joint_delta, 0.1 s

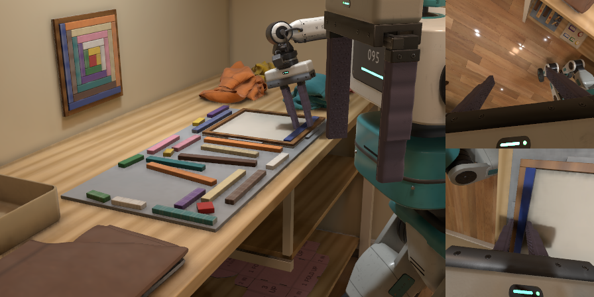R joints 84 126 -89 127 -79 98 -51, 123 -475 37, -23 18 -96, 75 -59 -29, 30. L joints -5 125 21 89 126 -104 11, 369 450 301, 0 0 -100, 0 -100 0, 128. Torso joints 270. Base. Camera 620 998 507, -17 -93 -33, -98 19 -2

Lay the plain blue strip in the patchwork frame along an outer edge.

R500496501495502502499499 B500500500
